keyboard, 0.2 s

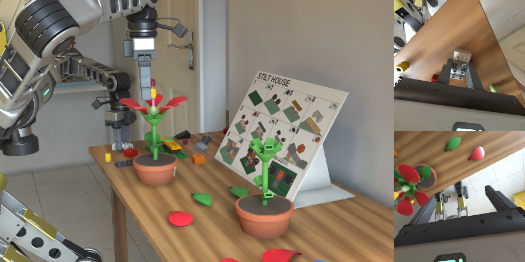R -120 195 1113, 0 100 0, 13 0 -99, 110. L -253 457 1569, 0 100 0, 46 0 89, 31. Base. Camera 475, 0 26 97, 100 2 0

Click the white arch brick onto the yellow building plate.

L> x10
